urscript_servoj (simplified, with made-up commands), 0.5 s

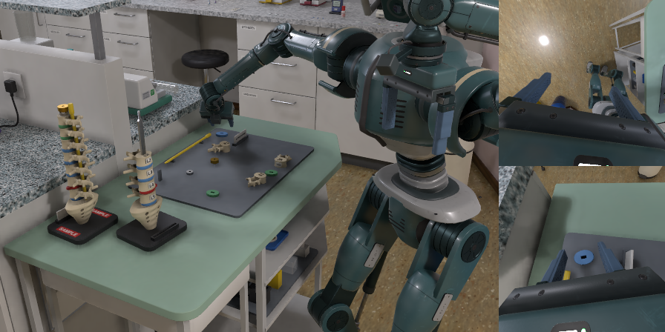R joints 85 93 -127 68 -118 67 121, 162 -789 858, -40 -53 -75, -79 61 0, 58. L joints -2 124 32 107 -47 103 -147, 322 335 1261, 0 0 -100, 0 -100 0, 110. Torso joints 429. Base. Camera 954 999 1639, -40 -80 -44, -89 46 -2
right: servoj([1.4881, 1.6216, -2.2097, 1.1939, -2.0539, 1.1612, 2.1114])
right: rq_move(119)
left: servoj([-0.0287, 2.1699, 0.5601, 1.8687, -0.8246, 1.8034, -2.5670])
left: rq_move(0)
set_torso([0.429])
set_base([0.000, 0.000, 0.0000])

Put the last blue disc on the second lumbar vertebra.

right: servoj([1.3874, 1.5104, -2.2875, 1.0915, -1.9353, 1.0358, 2.1607])
right: rq_move(122)
set_base([0.000, 0.000, -0.0002])
